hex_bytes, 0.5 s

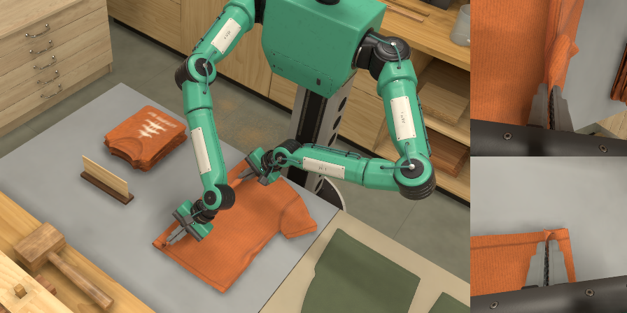R -86 1257 874, -61 78 -15, -73 -47 50, 3. L 123 1246 1123, -57 80 22, -65 -59 47, 4. Base. Camera 1304, 6 72 70, 100 -8 0

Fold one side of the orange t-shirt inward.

7CF75A8616C2801762FFF7F06D38906508037C7FFF800800800
